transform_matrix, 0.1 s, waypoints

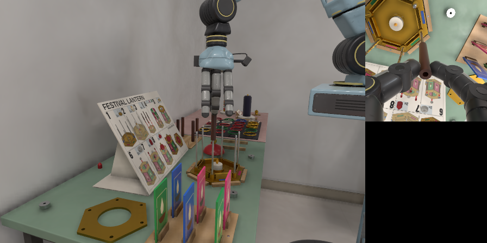R 408 389 247, -3 6 -100, -51 86 6, 9, tips 0 -19 176, 30 108 171, 0 14 178, -30 95 176. Camera 88 1027 357, 55 -81 -21, -82 -57 0
matrix: -0.858 -0.512 -0.025 0.408 -0.513 0.857 0.057 0.389 -0.008 0.062 -0.998 0.247; gripper: 0.009; thumb: 0.000 -0.019 0.176; index: 0.030 0.108 0.171; middle: 0.000 0.014 0.178; ring: -0.030 0.095 0.176

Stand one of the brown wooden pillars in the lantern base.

matrix: -0.858 -0.513 -0.025 0.408 -0.513 0.856 0.058 0.389 -0.008 0.062 -0.998 0.222; gripper: 0.000; thumb: 0.000 -0.009 0.171; index: 0.030 0.108 0.170; middle: 0.000 -0.004 0.171
